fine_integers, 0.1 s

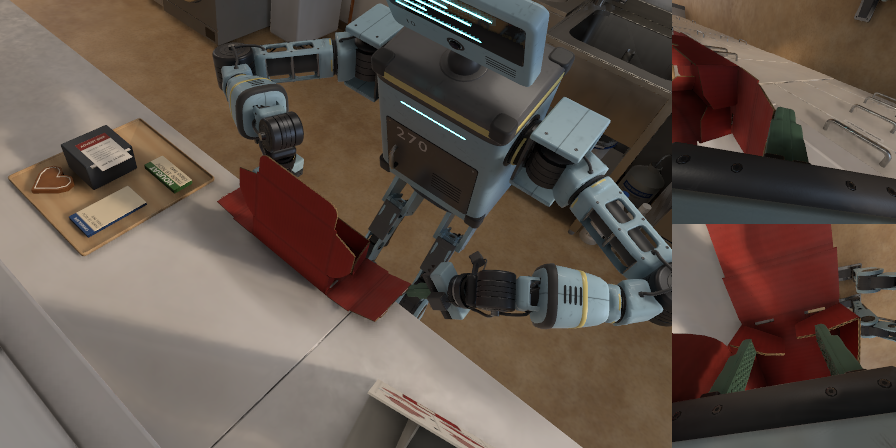R 435 -184 71, 1 -1 -100, -100 1 -1, 69. L 370 177 31, 2 -68 -73, -2 73 -68, 0. Base. Camera 991 341 890, -56 -35 -75, -65 75 13
43491,-18369,7131,22103,-22303,217,6937,36993,17696,3067,-361,29144,-11407,0,0,0,0

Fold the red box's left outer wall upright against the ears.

43275,-18321,6223,22044,-22139,-63,6891,37429,16414,6620,13,28912,-12258,1500,5,-16,-2
